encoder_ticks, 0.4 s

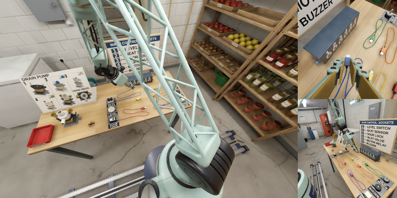R joints -27 41 121 120 -35 -34, 684 147 91, 22 -45 -87, -90 -44 0, 17. Torso joints 145. Camera 50 188 745, 56 -18 -81, -30 -95 0
1739,2512,3419,3412,1649,1661,17,145

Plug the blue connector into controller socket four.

1774,2484,3513,3123,1728,1746,0,145
